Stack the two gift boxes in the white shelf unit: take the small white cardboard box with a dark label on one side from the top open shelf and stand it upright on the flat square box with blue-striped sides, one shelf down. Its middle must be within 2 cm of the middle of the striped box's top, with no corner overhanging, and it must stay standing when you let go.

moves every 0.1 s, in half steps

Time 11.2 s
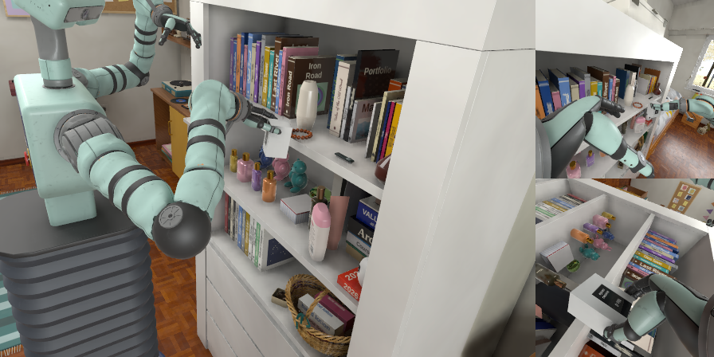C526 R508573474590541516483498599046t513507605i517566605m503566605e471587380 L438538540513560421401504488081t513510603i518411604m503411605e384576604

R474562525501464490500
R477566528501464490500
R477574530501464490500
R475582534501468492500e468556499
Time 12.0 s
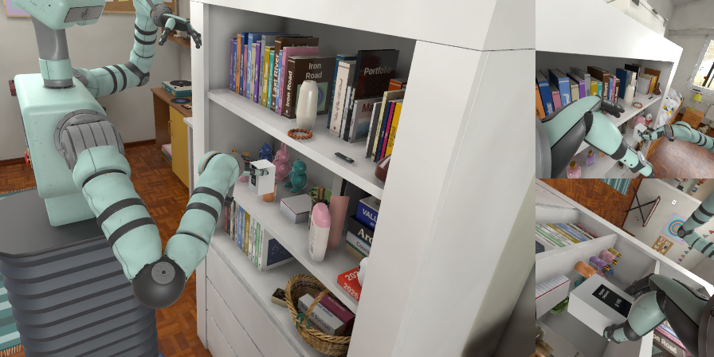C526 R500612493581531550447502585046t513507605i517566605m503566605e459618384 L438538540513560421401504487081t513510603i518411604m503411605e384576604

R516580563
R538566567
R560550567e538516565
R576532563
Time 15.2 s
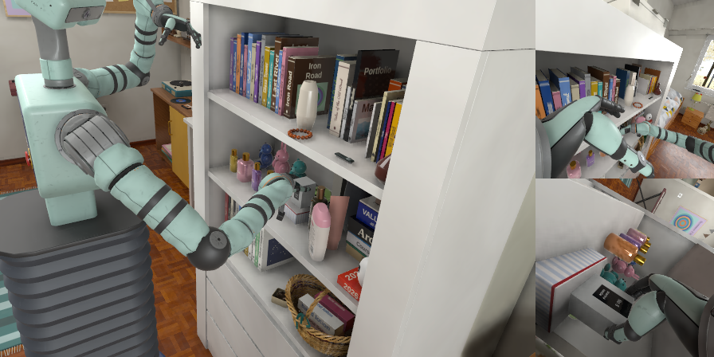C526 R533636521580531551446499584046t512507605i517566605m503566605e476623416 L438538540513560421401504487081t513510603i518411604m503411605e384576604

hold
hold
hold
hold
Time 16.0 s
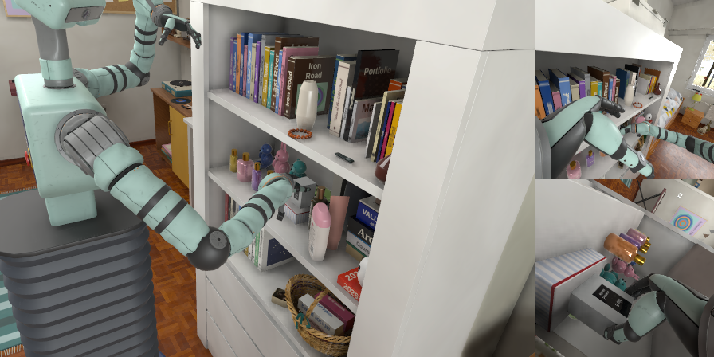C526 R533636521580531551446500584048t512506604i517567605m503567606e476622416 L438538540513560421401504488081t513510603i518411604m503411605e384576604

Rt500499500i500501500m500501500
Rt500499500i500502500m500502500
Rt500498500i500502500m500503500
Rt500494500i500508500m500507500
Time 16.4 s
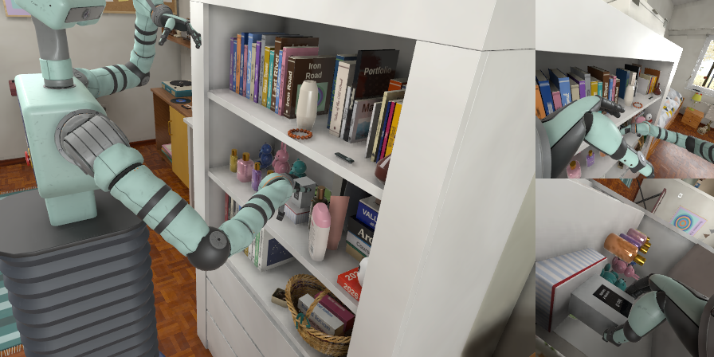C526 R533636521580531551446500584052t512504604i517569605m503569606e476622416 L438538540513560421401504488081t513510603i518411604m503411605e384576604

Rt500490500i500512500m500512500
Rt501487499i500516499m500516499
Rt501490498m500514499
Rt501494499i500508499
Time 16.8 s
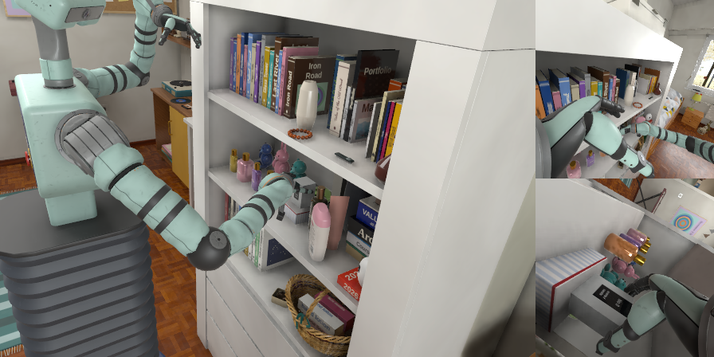C526 R533636521580531551446500584081t513492604i517585605m503586605e476622416 L438538540513560421401504488081t513510603i518411604m503411605e384576604

Rm500504500
Rt500499500
hold
hold
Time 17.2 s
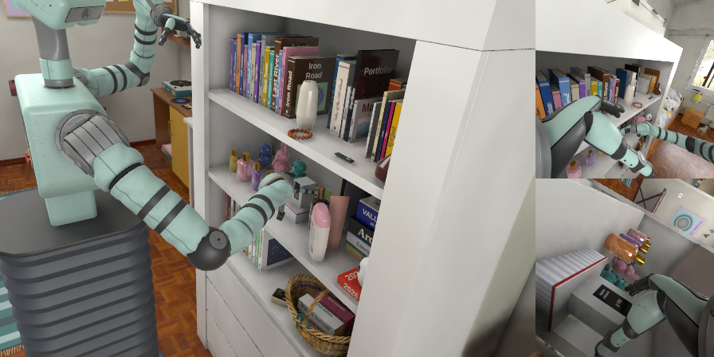C526 R533636521580531551446500584081t513489603i517589604m503590605e476622416 L438538540513560421401504488081t513510603i518411604m503411605e384576604

hold
R494496499
R485494493
R477490486
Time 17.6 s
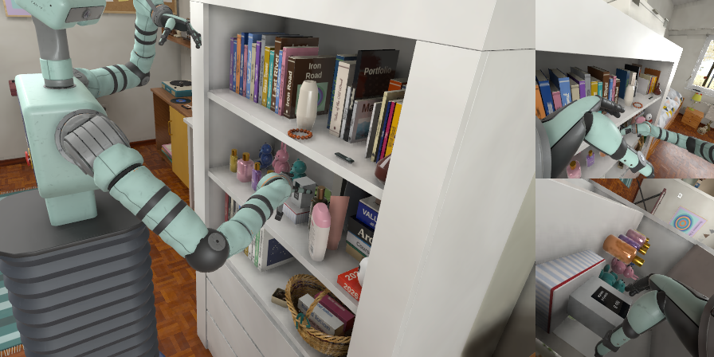C526 R532635520580531551446500584081t513489603i517589604m503590605e475623416 L438538540513560421401504488081t513510603i518411604m503411605e384576604

R466486479
R455482472
R440476461
R425472453498498504500
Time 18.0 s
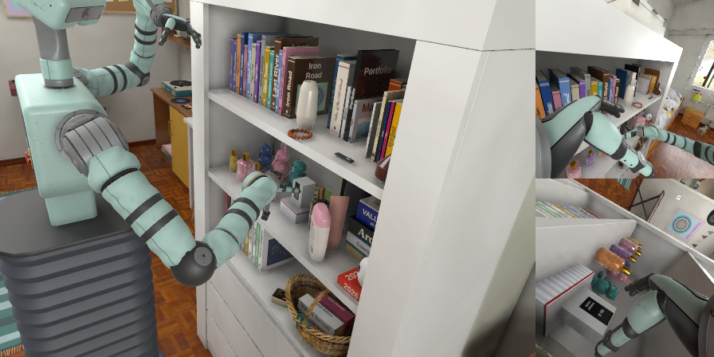C526 R521631513580532551446500584081t513489603i517589604m503590605e470626408 L438538540513560421401504488081t513510603i518411604m503411605e384576604

R417474448493498511500e469500445
R417478448489500515500e475492446
R417480448488500519500e479484450
R421482451488500521500e484480453
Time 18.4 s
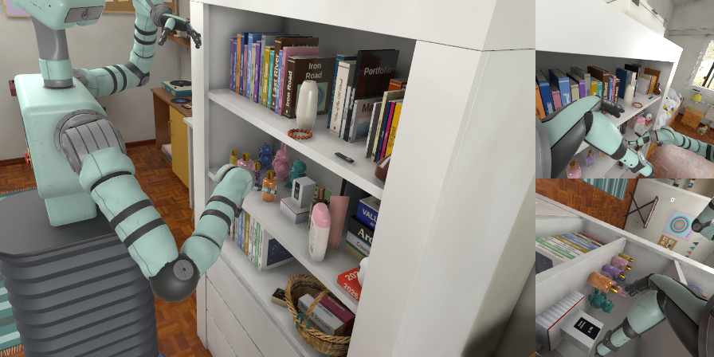C526 R503627502575545548446500584081t513489603i517589604m503590605e463625396 L438538540513560421401504488081t513510603i518411604m503411605e384576604

R432486458490498517500
R447490467491498511500
R464490477495500507500
R477494488498500504500
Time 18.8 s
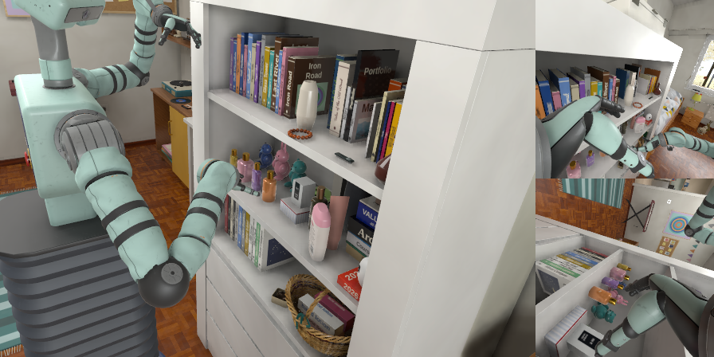C526 R493626495572553546446500584081t513489603i517589604m503590605e460622389 L438538540513560421401504488081t513510603i518411604m503411605e384576604

R489496495
hold
hold
hold
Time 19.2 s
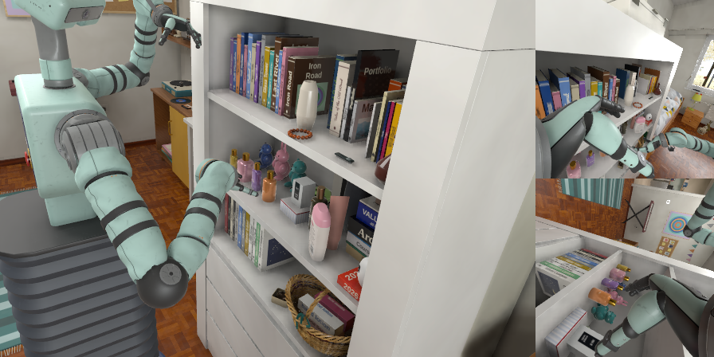C526 R492626495571553546446500584081t513489603i517589604m503590605e459622389 L438538540513560421401504488081t513510603i518411604m503411605e384576604

hold
hold
hold
hold
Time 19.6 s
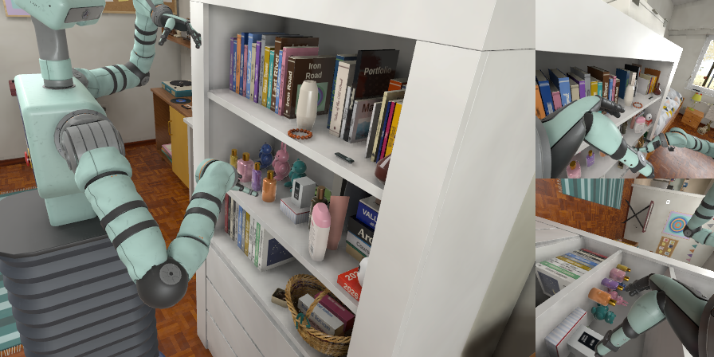C526 R492626495571553546446500584081t513489603i517589604m503590605e459622389 L438538540513560421401504488081t513510603i518411604m503411605e384576604

hold
hold
hold
hold
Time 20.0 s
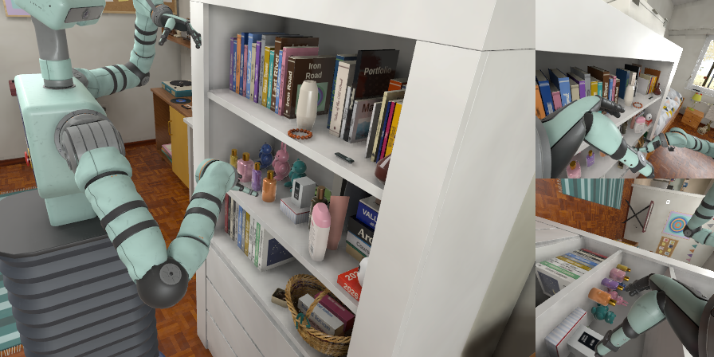C526 R492626495571553546446500584081t513489603i517589604m503590605e459622389 L438538540513560421401504488081t513510603i518411604m503411605e384576604

hold
hold
hold
hold
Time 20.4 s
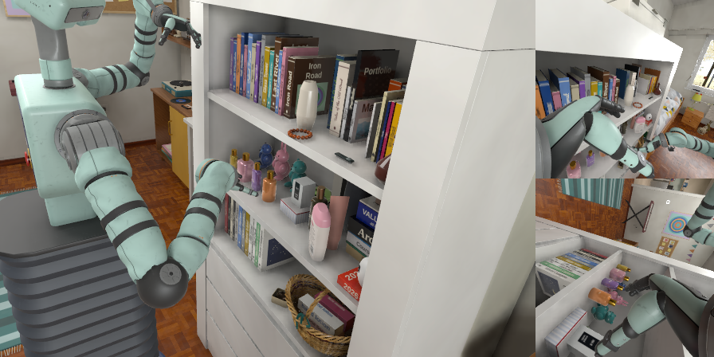C526 R492626495571553546446500584081t513489603i517589604m503590605e459622389 L438538540513560421401504488081t513510603i518411604m503411605e384576604

done
